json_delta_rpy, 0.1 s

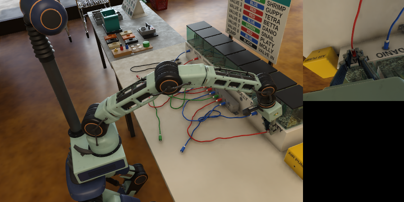R 726 -211 100, 31 2 -95, -4 100 1, 19. Base. Camera 75 -794 929, 18 75 -63, 94 -32 -10

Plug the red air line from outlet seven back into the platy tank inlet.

{"arm": {"position": {"x": 0.7, "y": 0.6, "z": 0.8}, "grip": 0.20}}
